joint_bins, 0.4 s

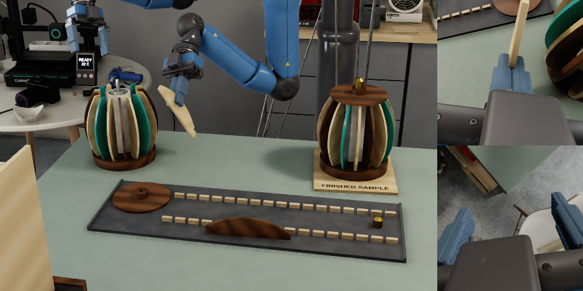R joints -28 58 55 33 -104 -105, 599 199 1072, -17 50 -85, 61 73 31, 94. L joints 16 -11 143 -46 -102 19, 324 449 1015, 10 76 -64, 87 -38 -32, 5. Torso joints 670. Base. Camera 117 1900 1593, 6 -90 -43, -100 -6 -2

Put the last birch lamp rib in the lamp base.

128 128 127 128 128 128 255 42 142 98 57 105 214 0 128 128 128 128
